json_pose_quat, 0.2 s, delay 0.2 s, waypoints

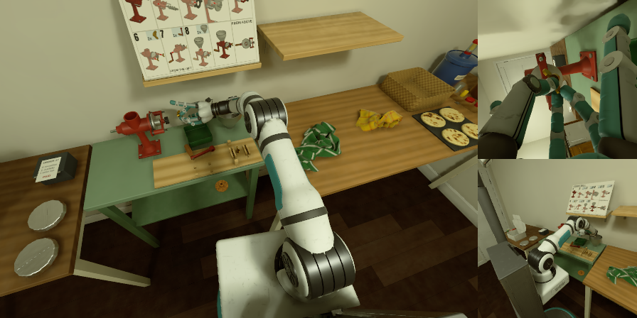R 769 322 143, 11 97 -22, -88 0 -47, 6, tips 0 -10 146, 95 -31 143, 7 10 146, -7 9 146, -95 -30 143. Base. Head -9 54. Camera 16 176 789, 58 -10 -81, -16 -99 0
{"arm": {"position": [0.769, 0.322, 0.143], "rotation": [0.556, -0.646, 0.437, 0.288], "gripper": 0.006, "thumb": [0.000, -0.010, 0.146], "index": [0.095, -0.031, 0.143], "middle": [0.007, 0.010, 0.146], "ring": [-0.007, 0.009, 0.146], "little": [-0.095, -0.030, 0.143]}, "base": [0.000, 0.000, 0.000], "head": [-0.162, 0.941]}

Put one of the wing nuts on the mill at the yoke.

{"arm": {"position": [0.783, 0.350, 0.150], "rotation": [0.552, -0.545, 0.517, 0.361], "gripper": 0.000, "thumb": [0.000, -0.001, 0.141], "index": [0.100, -0.032, 0.140], "middle": [-0.001, 0.003, 0.140], "ring": [0.001, 0.002, 0.141], "little": [-0.100, -0.032, 0.139]}}
